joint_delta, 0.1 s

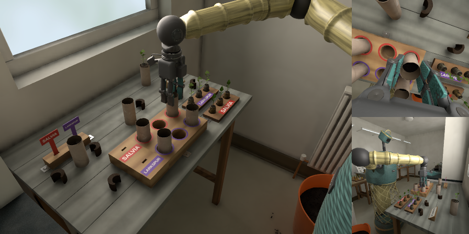R joints 102 41 79 106 98 84 -119, 721 -120 969, 0 0 -100, 5 -100 0, 42. Torso joints 612. Camera 258 434 1451, 49 -61 -62, -78 -62 0

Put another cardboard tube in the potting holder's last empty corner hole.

R493501494503491491501498
